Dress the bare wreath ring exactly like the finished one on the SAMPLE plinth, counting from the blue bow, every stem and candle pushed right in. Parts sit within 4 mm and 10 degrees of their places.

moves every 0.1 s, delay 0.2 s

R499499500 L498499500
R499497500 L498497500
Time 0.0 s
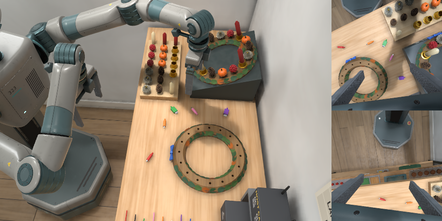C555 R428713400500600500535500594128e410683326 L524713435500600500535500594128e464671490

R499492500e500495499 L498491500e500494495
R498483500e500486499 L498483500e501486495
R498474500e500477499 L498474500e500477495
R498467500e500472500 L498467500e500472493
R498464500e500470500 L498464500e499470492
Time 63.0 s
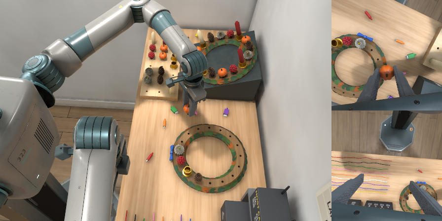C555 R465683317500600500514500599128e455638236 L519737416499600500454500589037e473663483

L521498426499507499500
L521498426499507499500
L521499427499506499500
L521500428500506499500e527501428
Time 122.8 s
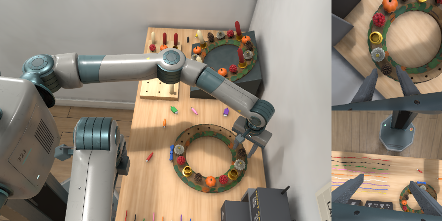C555 R465683316500600500514500599128e456638236 L573758380500600500421500561051e499679425

L450478545500502501500
L447489550
L447494552500502501500
L447498553
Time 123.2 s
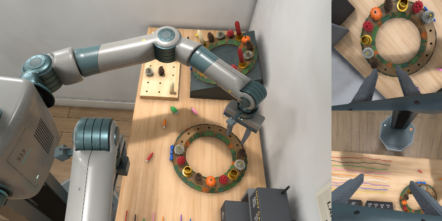C555 R465683316500600500514500599128e456638236 L562743389501600500421501562051e495671444

L448499554500502501500
L450499555
L452499556500502502500e460500557
L453500558e458501554
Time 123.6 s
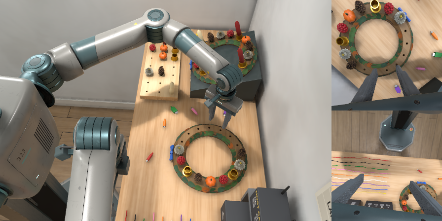C555 R465683316500600500514500599128e456638236 L546741406501600500423501563051e485670466

L454500559500502501500e455502552
L456500560500502501500e452503550
L458499560
L460499561500502501500
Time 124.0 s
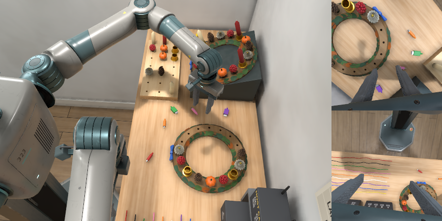C555 R465683317500600500514500599128e456638236 L532741424501600500424500565051e472670485

L462499562500502501500
L463499563
L464499564500502501500
L466499564
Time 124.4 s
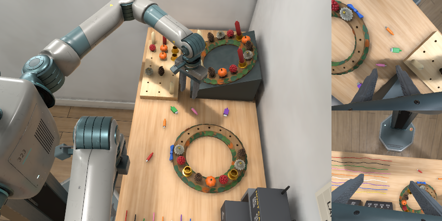C555 R465683317500600500514500599128e455638236 L521741441501600500425501566051e455672500

L468499565501502500500
L470499566501502500500
L472499567
L474499568
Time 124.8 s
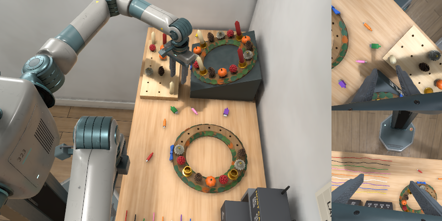C555 R465683317500600500514500599128e455638236 L510741461500600499427501568051e437675511

L476499569501502501500
L478499569
L479499569501502500500
L481499570501502500500
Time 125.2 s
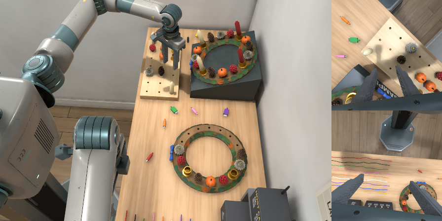C555 R465683317500600500514500599128e455639236 L501742486500600500428501569051e421678517

L482501568
L485505559
L489508545
L493508527
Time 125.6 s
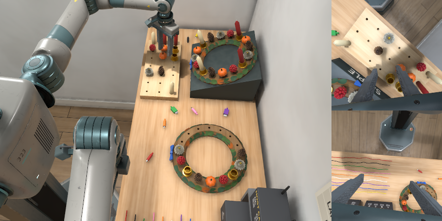C555 R465683317500600500514500599128e455639236 L495742508500600500430500571051e411680519

L496504513
hold
hold
hold
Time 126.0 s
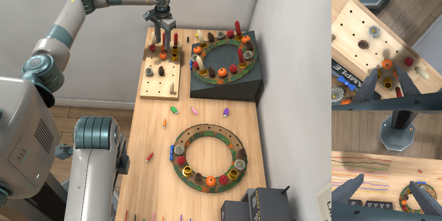C555 R465683317500600500514500599128e455639235 L493744519500600500430500571051e407680519

hold
hold
hold
L500499498
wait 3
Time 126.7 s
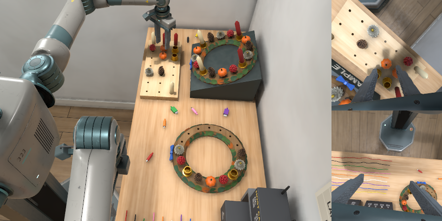C555 R465683317500600500514500599128e455639236 L493744520500600500430500571051e407680519

hold
L498514499
L498529499
L498543499
L499546500
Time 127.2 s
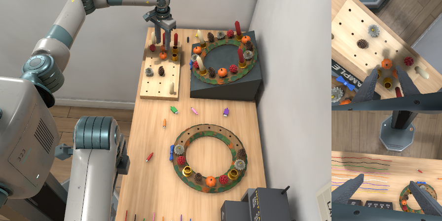C555 R465683317500600500514500599128e455639236 L493746520500600500430500571051e408680519

L499540500
L499531499
L499521499
L498513499
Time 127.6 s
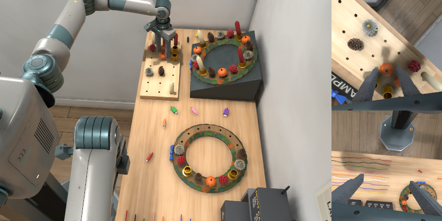C555 R465683317500600500514500599128e455639236 L493761520499600500430499571051e408681519

L498507499
L499502499
hold
hold
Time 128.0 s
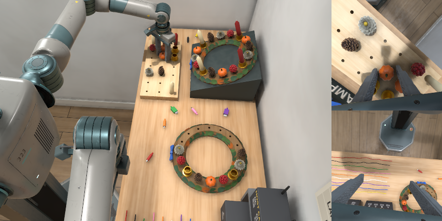C555 R465683317500600500514500599128e455639235 L493765520500600500430500571051e409681519

L499498499500500500494
hold
L499498499500500500494
hold
L499499499500500500494
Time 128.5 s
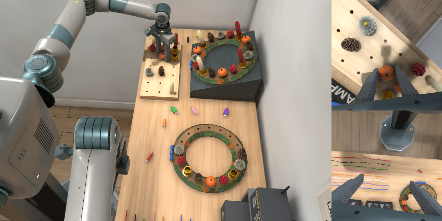C555 R465683317500600500514500599128e455639236 L493765520500600500430500571045e409681519

hold
hold
hold
L499482499500500500494
L499465499
